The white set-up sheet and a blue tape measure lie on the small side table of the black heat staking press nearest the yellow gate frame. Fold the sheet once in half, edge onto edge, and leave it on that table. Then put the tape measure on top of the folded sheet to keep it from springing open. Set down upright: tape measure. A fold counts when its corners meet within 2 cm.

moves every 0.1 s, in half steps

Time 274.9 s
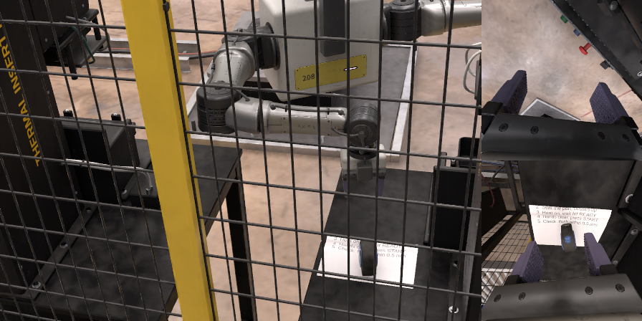C535 R544761575500600500600500497062e466713600 L669756638500600500403500475094e685722717

hold
hold
hold
hold
hold
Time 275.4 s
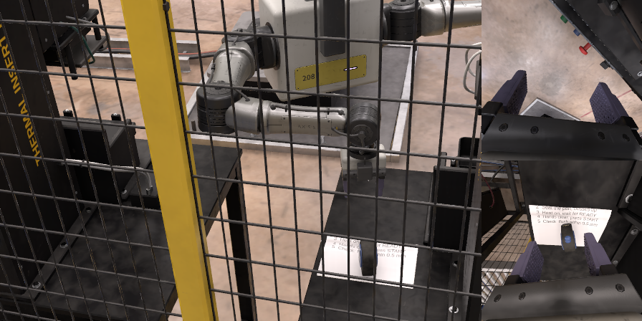C535 R544761575500600500600500497062e466713600 L669756638500600500403500475094e685722717

done
